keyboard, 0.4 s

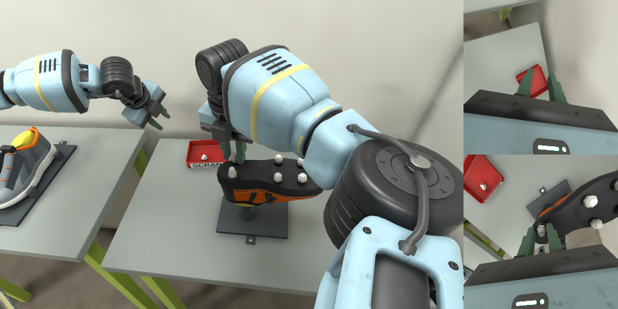R -32 425 408, 0 100 0, 89 0 -46, 24. L -246 485 621, 16 91 39, 54 -41 73, 30. Base. Camera 638, -6 72 69, 100 9 0

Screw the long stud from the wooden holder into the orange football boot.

R> q11 x16
